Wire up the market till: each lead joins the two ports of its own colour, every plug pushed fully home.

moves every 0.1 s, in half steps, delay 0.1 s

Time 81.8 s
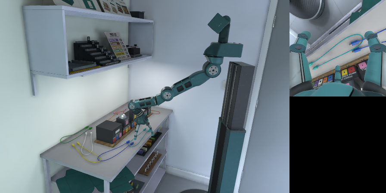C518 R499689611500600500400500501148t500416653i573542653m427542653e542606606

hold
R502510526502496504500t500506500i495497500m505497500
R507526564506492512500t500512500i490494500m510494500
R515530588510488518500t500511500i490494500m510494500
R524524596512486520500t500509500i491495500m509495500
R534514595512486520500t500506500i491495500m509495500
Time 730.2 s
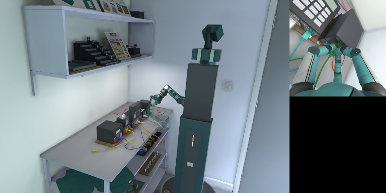C518 R519679752438567541522465591005t500484652i498499644m487507652e600650696

R494504506t499516492i498500499m519487487
R492502504496500502500t499516492i498500500m519487488
R492500504492500504500t499516492i498500500m519487488
R492498506t499516492i498500499m519487487
Rt499516492i498500499m519487487
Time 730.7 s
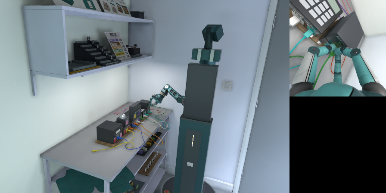C518 R519679753434567534515468593005t500484652i498499644m487507652e599649699

R494502506506502498500t499516492i498501499m519487487
R494502506510502496500t499516492i498501500m519487488
R492504504512502496500t499516492i498501500m519487488
R490506502510502496500i498501499m519487487
R490504502t499516492i498501499m519486487
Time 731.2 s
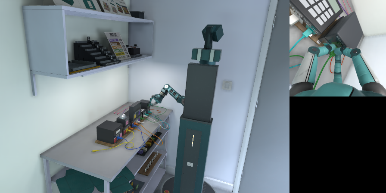C518 R519679753436567537515463592005t500484652i498499644m487507652e599649698

R490500504500500500500t499516492i498501499m519486487
R492498506494500504500t499516492i498501500m519486488
R492498508490500506500t499516492i498501500m519486488
Rt499516492i498501500m519486488
R492504506502500500500t499516492i498501500m519486487
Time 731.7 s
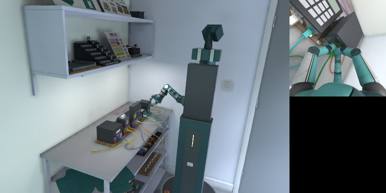C518 R519679753435567536515465593005t500484652i498499644m487507652e599649699

Rt499516491i498501499m519486487
Rt499516492i498501500m519486487
R492504506500502500500t499516492i498501500m519486487
Rt499516492i498501500m519486487
Rt499516492i498501500m519486487
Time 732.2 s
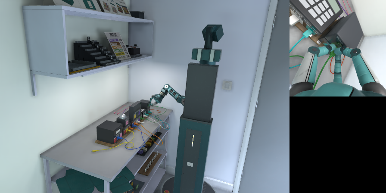C518 R519679753435567536515465592005t500484652i498499644m487507652e599649699

R494504504504500510500t499516492i498502500m519486487
R496506504508498516500t499516492i498502500m519486487
R496508504506498512500t499516492i498502500m519486487
R494506504t499516492i498502500m519486487
R492504504496500504500t499516492i498502500m519486487
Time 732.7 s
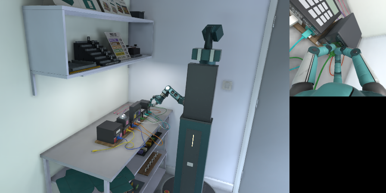C518 R520679753430561537516463592005t500484652i499499644m487507652e602650696

R490500504492500504500t499516492i498502500m519486487
R490498506t499516492i498502500m519486487
R492498506t499516492i498502500m519486487
R492500506506502500500t499516492i498502500m519486487
R492502506510502496500t499516492i498502500m519486487
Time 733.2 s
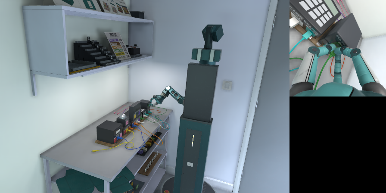C518 R520679753429561534516467593005t500484652i499499645m487507652e602650697

R492504504512500496500t499516492i498502500m519486487
R490504504510500496500t499516492i498502500m519486487
R488502502t499516492i498502500m519485487
R488500502500502500500t499516492i498502500m519485487
R490500506494502504500t499516492i498502500m519485487
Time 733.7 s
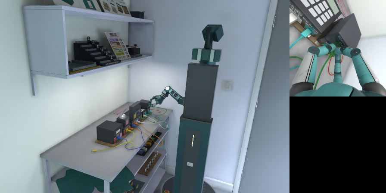C518 R519679753431561539515459590005t500484652i499499645m487507652e602651695

R492498508492500506500t499516492i498502500m519485487
R492500508t499516492i498502500m519485487
R490502506t499516492i498502499m519485487
R490502506502500500500t499516492i498502499m519485487
Rt499516492i498502500m519485487
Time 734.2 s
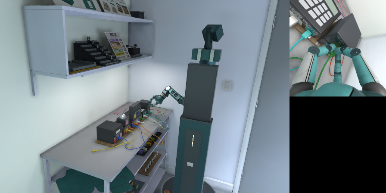C518 R519679753429561537516464592004t500484652i499499645m487507652e602650697

Rt499516492i498502500m519485487
Rt499516492i498502500m519485487
R490502506t499518490i495501497m524483482
R488504506t499522488i491498494m528481478
R486504508t499522488i490498494m529480477
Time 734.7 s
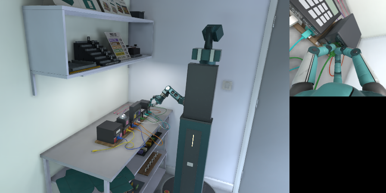C518 R519679753429561537516463592004t500484652i499499645m487507651e602650697

R486504508t499522487i491498494m527481478
Rt499522487i491498494m527481479
Rt499522487i491498494m527481479
Rt499522487i491498494m527481479
Rt499522487i491498494m527481479
R484504508t499522487i491499494m527481479
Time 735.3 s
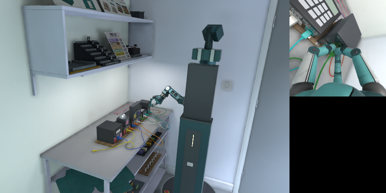C518 R519679753429561537516463592004t500485652i499499644m487507651e601650697

R482506510t499522488i491499495m527481479
Rt499522488i491499495m527481479
Ri489494491m527484480
hold
hold
R482504510
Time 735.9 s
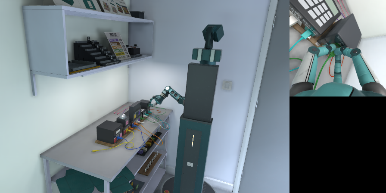C518 R519679753429561537516463592005t500485652i498499644m487507651e601650697

R480506512
R480506512
hold
hold
R490502506t500519490i492495494m524486485
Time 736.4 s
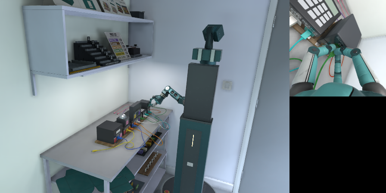C518 R519679753429561536516463592005t500485652i498499643m487507651e601650697

R500500500t500508497i497498498m511494495
R500500500t500499500i501501501m501500500
R498500500500502500500i502501501m499500500
R498500500t500499499i503502501m499501499
R500502500502500502500t500499499i503502501
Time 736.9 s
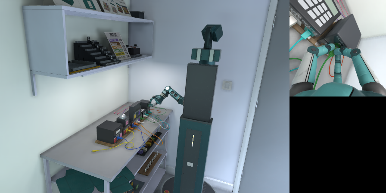C518 R519679753430560537516463591008t500482652i498499643m485508652e602650696

R508506498506498510500m500500499
R516510494512496520500
R520510490514494524500
R522510490514494526500
R522512490516494526500
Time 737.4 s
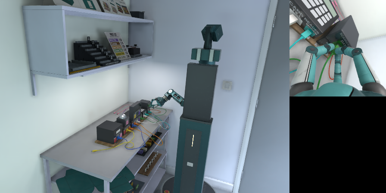C518 R522681751419543539520457588008t500481652i500500644m485509651e609654690

R520514492516494526500
R518514492514494524500i500500499
R516512494514494522500
R510506496510496514500t500501500i501500500
hold
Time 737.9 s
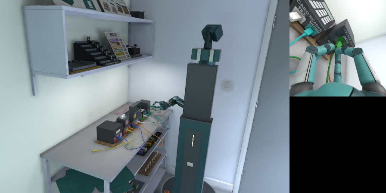C518 R526683750410521539525451584008t500481651i501501643m485509651e614656685

Ri507504504m499500501
Rt500500501i511506509m500500501
Rt500503501i508505508m502499501
Rm503498501
Rt500505500i498499501m504498500
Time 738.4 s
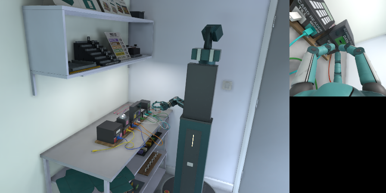C518 R526683750410520539525451583014t500483652i511506652m485508652e614656684

Rt500505500i496498500m505497500
Rt500505500i496498500m505497500
Rt500505500i496498500m505497500
Rt500505500i496498500m505497500
Rt500505500m505497500
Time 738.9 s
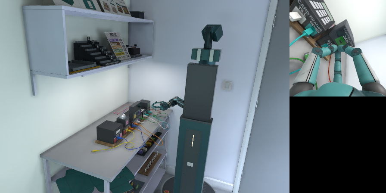C518 R526683750410520539525451583001t500491653i507504653m492505653e614656684

Rt500503499i496498498m504498498
Rt500505497i493496496m507496496
Rt500505497m507496496
Rt500505498
Ri493496497
R500500500500500502500
R498498500500500504500
R498496502502500504500
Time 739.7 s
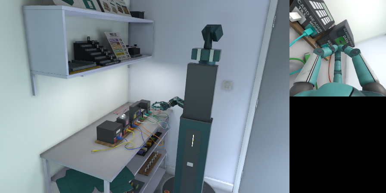C518 R526683750410520539525451583000t500492653i506504654m493504654e614656684

Ri493496496
R500498500500500502500
hold
Ri494496496
hold
R494502502
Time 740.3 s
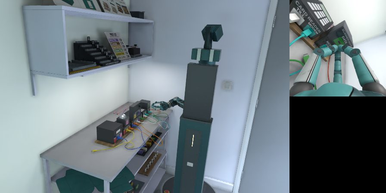C518 R526682750410517539526451583000t500492653i506504653m493504654e614656684

R490502504
Rt500504498
hold
R500500500m506497497
hold
R498500500
R496498502m506497496
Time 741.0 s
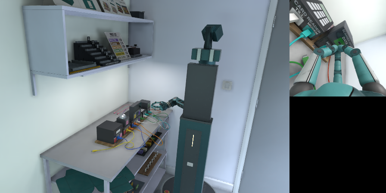C518 R525683750410517539526451583000t500492653i506504653m493504654e614656685

R494498504
Ri494497497
R498500500
hold
Rt500503498
R502500500
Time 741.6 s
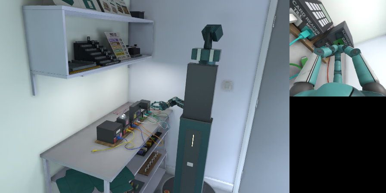C518 R524682751410517539526451583000t500492653i506504653m493504653e613656686

R514500494m505497497
R524500490i495497497
R518500492
hold
R500498500
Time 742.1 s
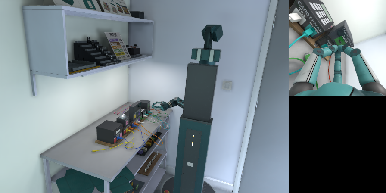C518 R527682749410517539526451583000t500492653i506504653m493504653e615656684

Rt500503498
hold
R500490500i495497497e500490500
R500472500e500474500
R500460500e500462500
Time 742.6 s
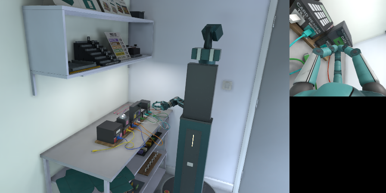C518 R527681749410517539526451583000t500492652i506504653m493504653e615656684

R500460500e500458500
R500468500e500462500
R500482500e500478500
hold
hold
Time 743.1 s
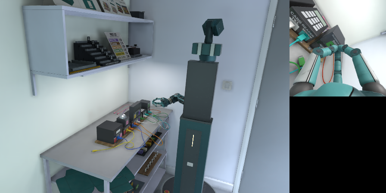C518 R527672749410517539526451583000t500492652i506504653m493504653e615646684

hold
hold
Ri496497497m504497497 B502500500
B511500500
B526500499
B540500498
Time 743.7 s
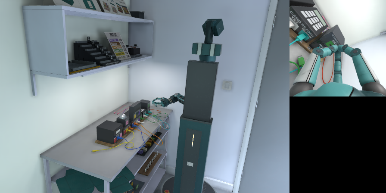C518 R527672750410517539526451583000t500492652i506504653m493504653e616646685

B550500497
B554500496
B554500496
B547500497
B535500498
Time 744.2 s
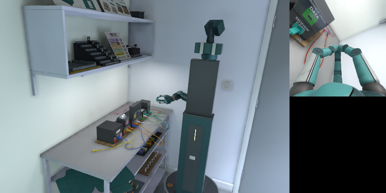C518 R539673777410517540527451583000t500492652i506504653m493504653e626646709

B519500499
hold
hold
hold
hold
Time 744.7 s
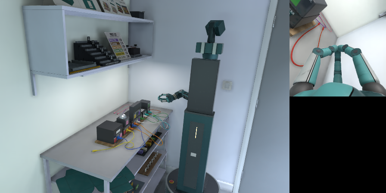C518 R544672785410517540527451583000t500492652i506504653m493504653e630646719

hold
hold
hold
hold
hold
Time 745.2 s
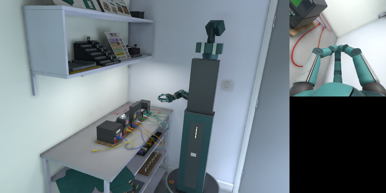C518 R544673785410517540527451583000t500492652i506504653m493504653e630646718

hold
R494512484500490490500t500502499i497498498m503498498
R489522464500478480500t500495499i504502499m496502499
R485526458500474476500t500488500i512507500m489507500
R485526460500474474500t500486500i515508500m486508500
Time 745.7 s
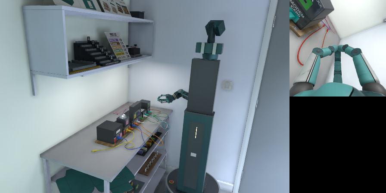C518 R542675781409524533517449584001t500491652i507504652m492505652e629646719

R487526462498474476500m489506501
R487524464498474476500i505503500m495503500
R487524464498474476500
R489524464498474476500
R487522462500474476500m501500500
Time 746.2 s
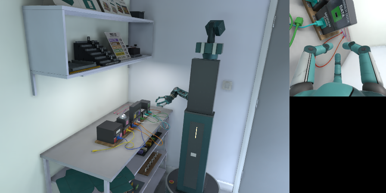C518 R538683770411545510484450585030t500477652i521512652m480512652e624644724

R487522462500474476500t500501500i499500500
R487522462498474476500
R487524464498474476500
R487524464500474476500i499499500
R487520466500476476500m501500500
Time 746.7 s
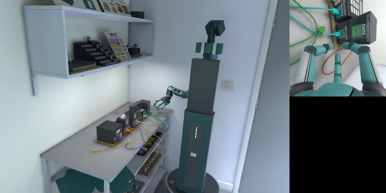C518 R535690759424564489453457577029t500478652i520512652m480511652e615640729

R492510478500486486500
R498502492500494496500
hold
R502498500500500500500
hold
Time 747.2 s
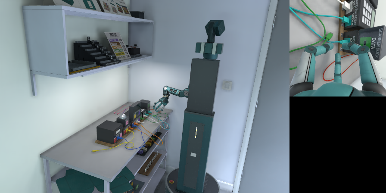C518 R534693753433572481440463571028t500478652i519511652m481511652e609638731

R498500498
R484498480500504500500
R471496460500508502500
R467494449502508502500
R469496453502506502500
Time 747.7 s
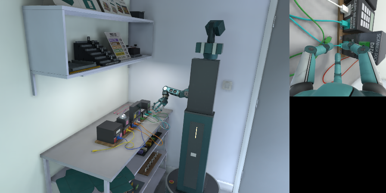C518 R530692749432572483442462572028t500478652i519511652m481511652e609639728

R480514472500504502500
R496532492
R510540504
R516538508
R518532506
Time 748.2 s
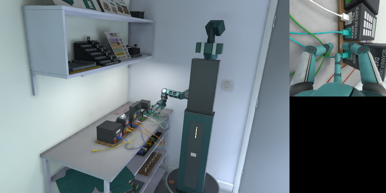C518 R527698743431571486445461574027t500478652i519511652m481511652e609640725

R516526504
R510518504m498501501
R504512502m497502502
R500508502
R500504500m496502502
